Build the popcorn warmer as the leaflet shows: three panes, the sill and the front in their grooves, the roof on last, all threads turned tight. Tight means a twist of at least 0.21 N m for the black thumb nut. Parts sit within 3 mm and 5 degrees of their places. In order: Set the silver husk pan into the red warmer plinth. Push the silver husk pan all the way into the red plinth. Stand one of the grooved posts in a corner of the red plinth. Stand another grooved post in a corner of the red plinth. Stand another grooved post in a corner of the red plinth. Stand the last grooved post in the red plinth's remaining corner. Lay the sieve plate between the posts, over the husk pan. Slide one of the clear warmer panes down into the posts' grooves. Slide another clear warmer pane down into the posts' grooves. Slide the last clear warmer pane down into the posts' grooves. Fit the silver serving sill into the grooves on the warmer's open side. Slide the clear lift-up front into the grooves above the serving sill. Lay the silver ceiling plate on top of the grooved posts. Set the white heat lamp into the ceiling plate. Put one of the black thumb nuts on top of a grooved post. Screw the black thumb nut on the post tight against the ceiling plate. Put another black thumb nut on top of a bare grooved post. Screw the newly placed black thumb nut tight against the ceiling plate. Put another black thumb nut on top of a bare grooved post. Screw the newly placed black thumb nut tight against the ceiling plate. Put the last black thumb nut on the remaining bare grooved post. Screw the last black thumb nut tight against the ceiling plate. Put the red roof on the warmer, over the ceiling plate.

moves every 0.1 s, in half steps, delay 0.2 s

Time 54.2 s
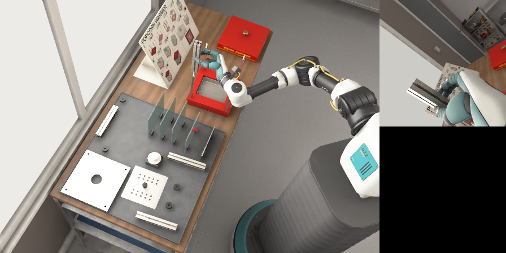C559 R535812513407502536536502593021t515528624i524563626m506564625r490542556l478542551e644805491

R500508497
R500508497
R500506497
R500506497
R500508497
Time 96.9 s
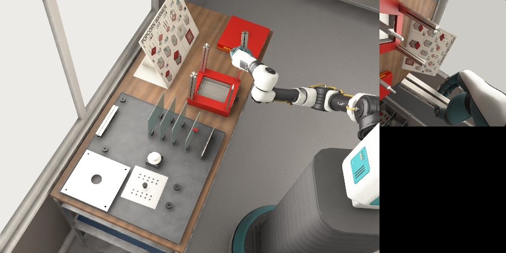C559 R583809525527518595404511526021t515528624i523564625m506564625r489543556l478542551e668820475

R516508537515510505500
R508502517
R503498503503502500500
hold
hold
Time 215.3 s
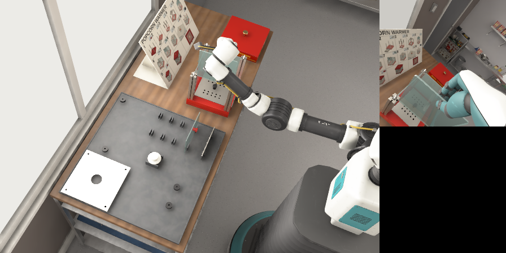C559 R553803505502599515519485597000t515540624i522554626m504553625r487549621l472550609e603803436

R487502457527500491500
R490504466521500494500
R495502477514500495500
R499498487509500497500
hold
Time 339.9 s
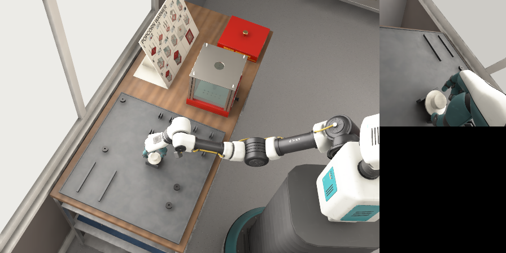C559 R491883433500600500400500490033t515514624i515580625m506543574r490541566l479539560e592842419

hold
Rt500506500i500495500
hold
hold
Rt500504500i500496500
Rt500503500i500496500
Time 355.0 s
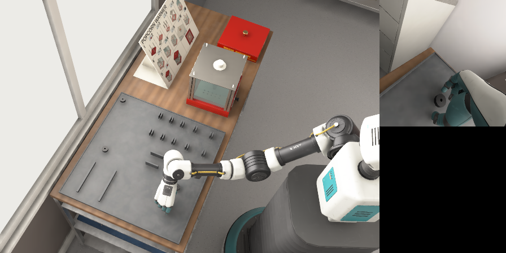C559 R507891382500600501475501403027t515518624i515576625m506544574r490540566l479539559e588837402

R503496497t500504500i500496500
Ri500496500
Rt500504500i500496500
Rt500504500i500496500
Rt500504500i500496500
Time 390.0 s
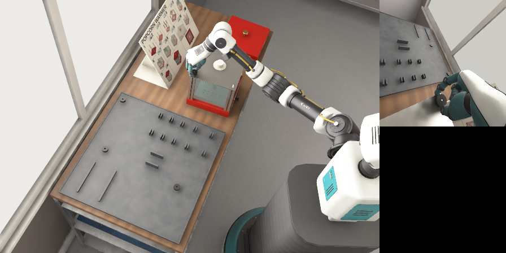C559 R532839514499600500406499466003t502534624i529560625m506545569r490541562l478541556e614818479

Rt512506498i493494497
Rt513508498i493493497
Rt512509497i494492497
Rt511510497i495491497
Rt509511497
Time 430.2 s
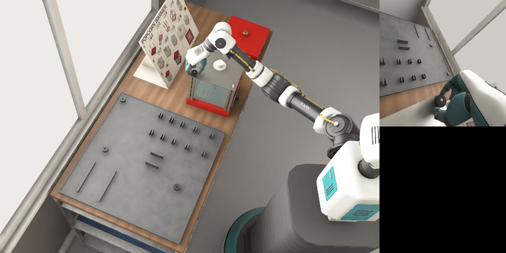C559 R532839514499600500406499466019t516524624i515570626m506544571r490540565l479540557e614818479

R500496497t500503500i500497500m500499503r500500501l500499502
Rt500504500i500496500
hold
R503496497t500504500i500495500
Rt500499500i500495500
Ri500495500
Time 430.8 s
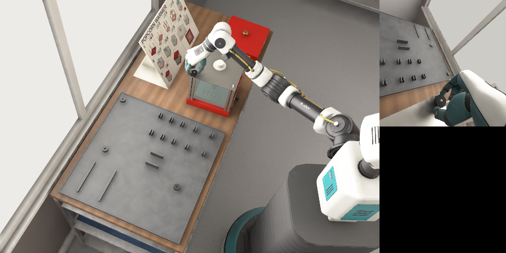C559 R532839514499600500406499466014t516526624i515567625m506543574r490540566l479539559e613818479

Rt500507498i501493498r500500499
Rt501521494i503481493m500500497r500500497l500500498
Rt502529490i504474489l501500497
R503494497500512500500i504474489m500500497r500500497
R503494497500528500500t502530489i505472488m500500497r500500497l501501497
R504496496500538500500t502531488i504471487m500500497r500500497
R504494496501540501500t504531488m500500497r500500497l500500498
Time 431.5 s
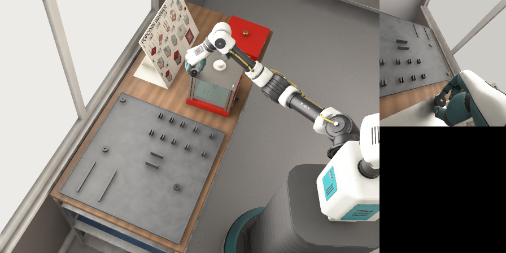C559 R531839514499600500404499472011t516528624i522564626m506544571r490540563l479539557e616820479

R501494501501538501500t508531488m500500497r500500497l500500498
R501494504501538501500t512530488m500500497l500500498
R503494506501536501500t514531487m500500497r500501497l500501498
R503494509503532500500
R504494507501524499500t515531487m500501497l500501498
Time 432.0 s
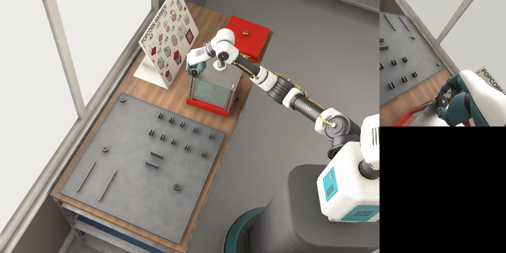C559 R532839512499600500400499505009t508529623i520561625m506544566r490540559l479540553e622824480

R504494502500516500500t514531487r499501499
R503494500500512500500
R503494500501510499500
R504496499501510499500t515532487r500502499l500501500
R504494499500510500500
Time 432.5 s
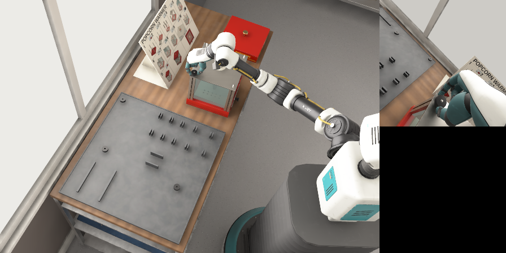C559 R532839514499600500402499521010t511529624i519562625m506545563r490541556l478541551e621826479

R504494502500508500500t517532487
R503496497500500500500
hold
Rt518532486
hold
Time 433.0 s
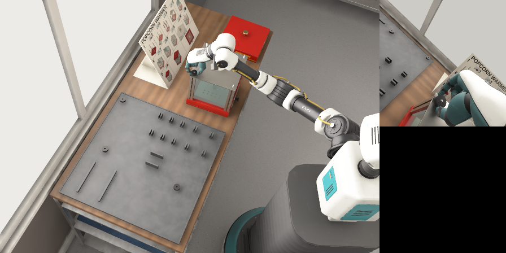C559 R532839514499600500403499524010t511529624i519562625m506545563r490543556l478542551e621826479

hold
Rt515528489i501474488
Rt507512497i499489496
Rt500499500i500501500
Rt500497500i501503500
Rt501495500i501504500
Rt503492500i499508500m500499504r500498504l501498502
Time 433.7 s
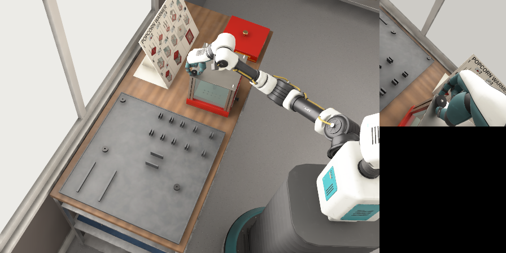C559 R532839513499600500403499524012t510527624i519564625m506545563r490543556l478542551e621826479

Rt503494500i497509500m500498507r500499504l500499503
Rt503497500i497504500m500499509r500498507l501498506
Rl500500504
Rt502501501i499499500m500501504r500500504l500500502
Rt501501501i499500500r500500502l500500502
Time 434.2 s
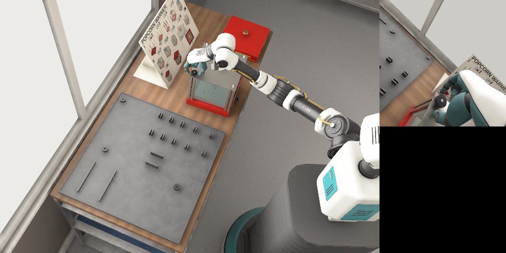C559 R532839514500600500403499525023t514520624i516573625m506543571r490541561l478540555e621826479

Rm500500502r500500502
R503494497
R502486496r500500502l500500501
R500474492501498501500t501497500i500504500
R498468474500492500500t500495500i499505500
R497470453500486500500i500504500l501499501
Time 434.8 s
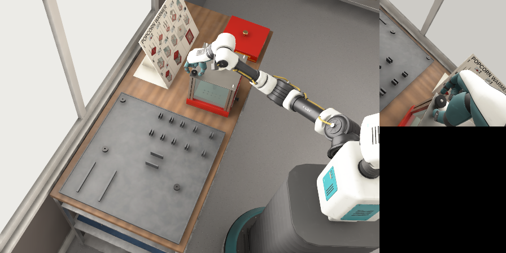C559 R532838513499600500403499525022t515521625i515573625m506543574r490541566l478540558e620826479

R491478423500476500500
R487490399500468500500
R485504382500464500500
R484514378500464500500
R484522375499462499500
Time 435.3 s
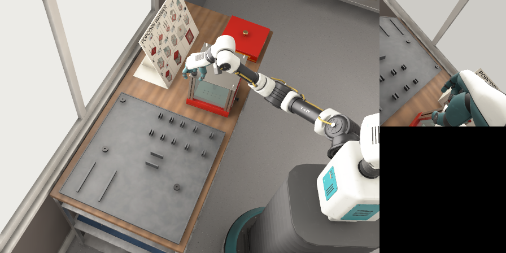C559 R529833496499600501400499505029t515516625i515577625m506543574r490541566l479539560e617830475

R484528378499462499500
R484534381500462500500
R484538381500464500500
R485542382500464500500
R486548384499464499500
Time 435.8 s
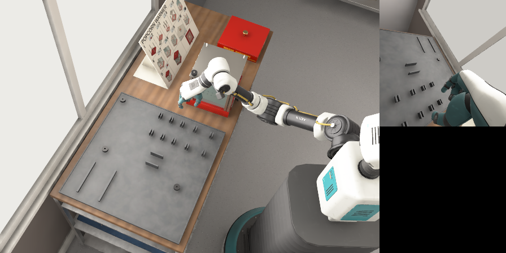C559 R524841464499600501404499471029t515516625i515577625m506543574r490541566l479539560e608841458

R485552388499464499500
R485556388500466500500
R486558392500468500500
R486564392500468500500
R486568395500468500500
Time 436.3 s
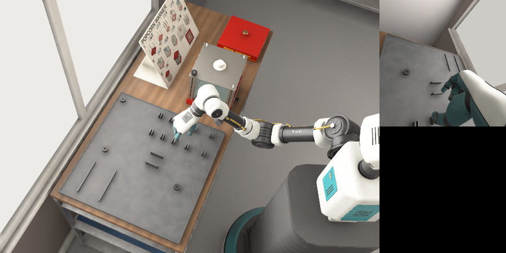C559 R520855435500600500418500443029t515516625i515577625m506543574r490541566l479539560e603850434

R487570396500468500500
R489566406500470500500
R490556419501474501500
R493540440501482501500
R497524459500488500500
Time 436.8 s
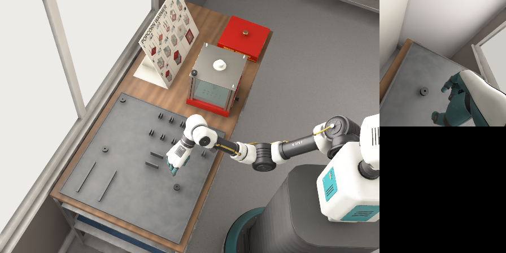C559 R516874409501600500437501422029t515516625i515577625m506543574r490541566l479539560e601852414

R499510479
R500502492
hold
hold
hold
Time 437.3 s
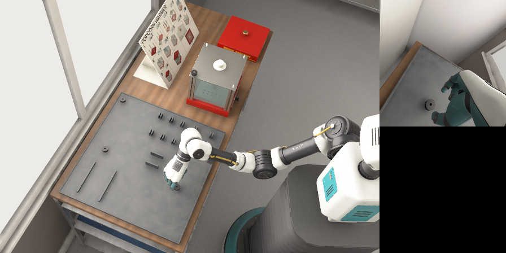C559 R515879402500600500443501418029t515516625i515577625m506543574r490541566l479539560e600851410

hold
R501496499
R501496501
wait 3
R503504497
R503514497
R506528497499498501500
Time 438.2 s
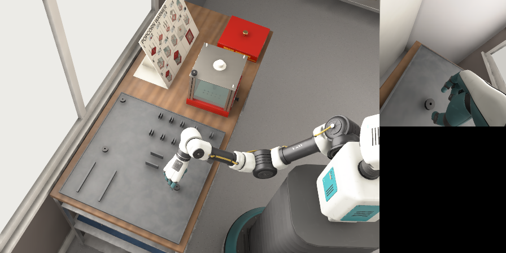C559 R514879402500600500443500418029t515516625i515577625m506543574r490541566l479539560e600852410

R506536497
R504540499
R501534499501500501500
R501526499
R503516497
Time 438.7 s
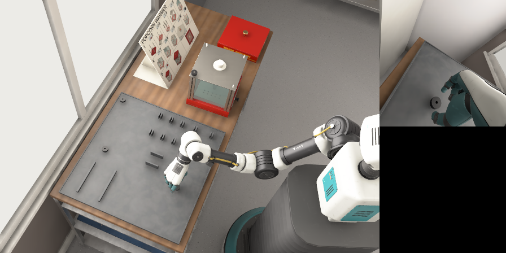C559 R515888402500600500444500417029t515516625i515577625m506543574r490541566l479539560e603854411

hold
hold
R501496499
Rt500507500i500495500
hold
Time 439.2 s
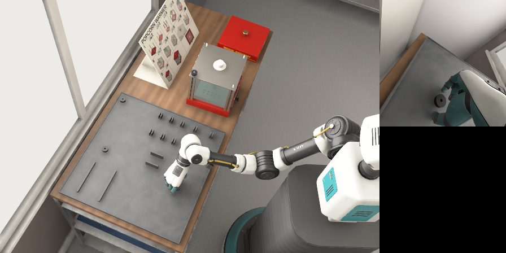C559 R515891402500600500444500417029t515516625i515577625m506543574r490541566l479539560e603854411

hold
Rt500505500i500496500
Rt500505500i500496500
Rt500505500i500496500
Rt500505500i499496500
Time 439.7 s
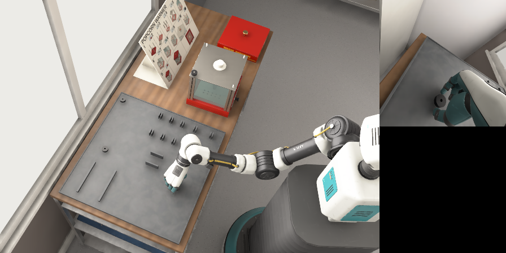C559 R515891402500600500444500417017t515525625i515571625m506543574r490541566l479539560e603854411

Rt500505500i499496500
Rt500500499i500498500
Rt500505498i501495499m500500499r500500499
Rt501511497i502490497m500500497r500500497l500500498
Rt501515496i502486496
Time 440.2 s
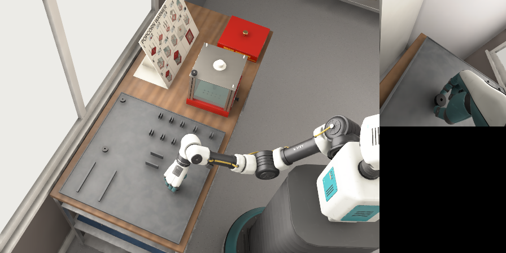C559 R515891402500600500444500417013t515528624i515568626m506543574r490541566l479539560e603854411

R501492499m500500497r500500497l501500497
R501484499m500500497r500500497l501501497
R501470499t502514496m500500497r500500497
R503456497m500500497r500500497l500500498
R503454497t503509498i501491498m500500497r500500497l500500498
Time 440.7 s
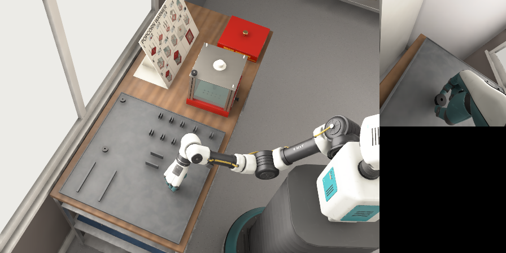C559 R515889402500600500444500417010t514530624i516567625m506543569r490541562l479540555e603854411

R501464499t502505499i500495499m500500497l500500498
R501476499m500500497r500501498l500501498
Rm500501498
Rl500501499
hold
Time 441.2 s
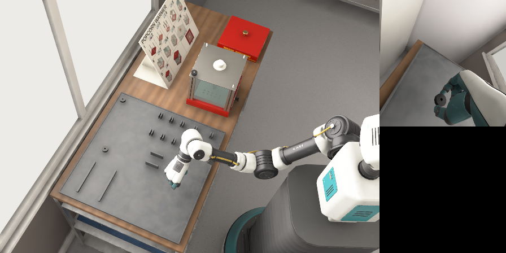C559 R515881402499600500444500417012t515529624i515567625m507544565r490541558l479540553e602853410

hold
R501482499t501507499i501493499r499501499
R503466503500502500500t501507498
R505446517500506500500t501508498i501492498
R512434539500512500500m500500499r500501499
R516428567500522500500t501508498i501491498l500501499
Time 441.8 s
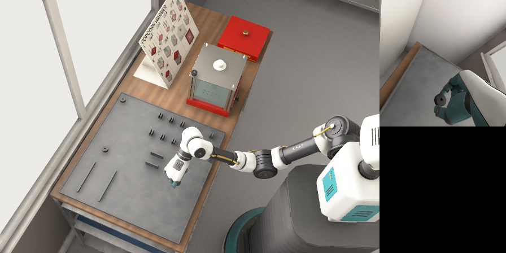C559 R516876403500600500442500418012t515529624i515567625m506544564r490542557l478541552e601852411

R520428588500528500500t501509498i501491498m500501499
R522430603500532500500t501511497i502489497
R526432610500536500500t501512497r500500499
R526438613500536500500
R525442611500536500500
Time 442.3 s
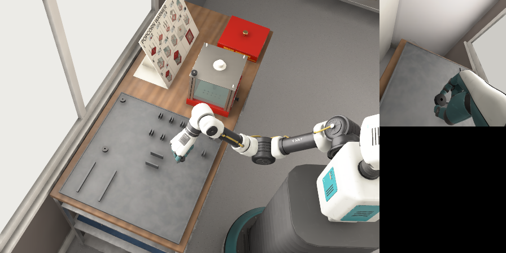C559 R520858427499600500423499436012t515529624i516567625m506545563r490543557l478542551e603851431

R526444613500536500500t501509498i500491498m500500499
R526446613500536500500t501506499i500494499m500499500
R526448615500538500500m500499501r500500501l501499501
R526452615500538500500
R528454617500538500500m500500502
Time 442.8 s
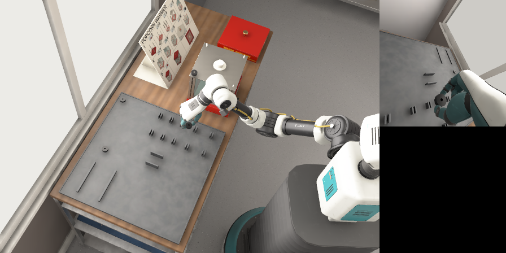C559 R527844457499600500407499464012t515529624i515567625m507544563r490543556l478542551e612844459

R528456617500536500500
R528458620500538500500
R528462622501540501500
R528466622501540501500
R528468622501540501500
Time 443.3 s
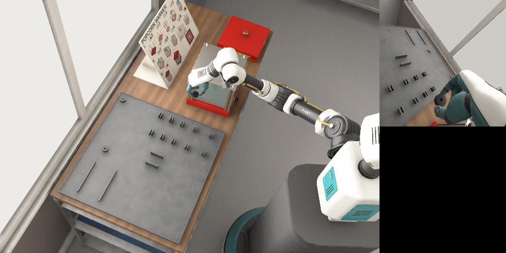C559 R534834489499600500400499499012t515529625i515567625m507544565r490543557l479541552e625829480

R529470621500540500500t501508498r500500501l500500501
R529474624500540500500i501492498r499500500
R529478624503540500500t501509498i501491498m500500499r500500499l500501500
R529484624503540500500t502510497i502490497l500501499
R528488622503540500500t502512497i502489497m500501498
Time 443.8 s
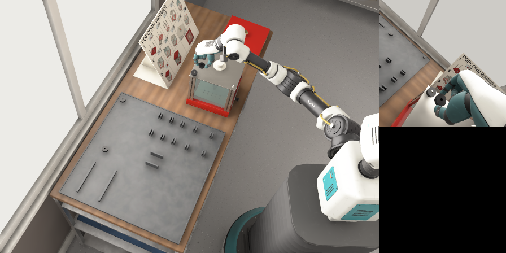C559 R541828523499600500406499534012t515529624i515567625m507544565r490542558l478541553e629818487

R526492618503538500500t502513497i502487497l500500499
R523500600503532500500t502514496i502486496
R519506578503526500500r500501499
R513514548501518499500
R508518526501510499500
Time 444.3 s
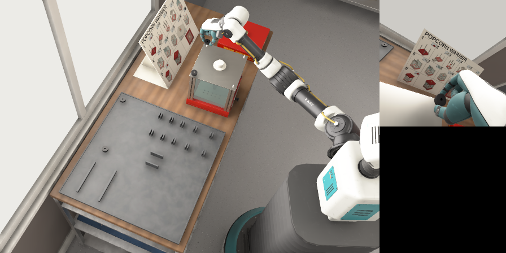C559 R547827552499600500421499562011t515530624i516566625m507545563r490543556l478542551e619811484

R504516507
R503510497
R502502496
hold
R502496496501500501500
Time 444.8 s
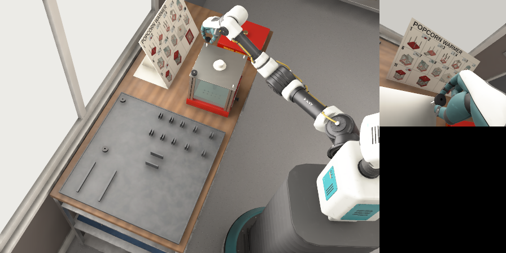C559 R548831556499600501424499565011t515530624i516566625m507545563r490543556l478542551e617811483

R503496494
hold
hold
hold
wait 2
R506496495
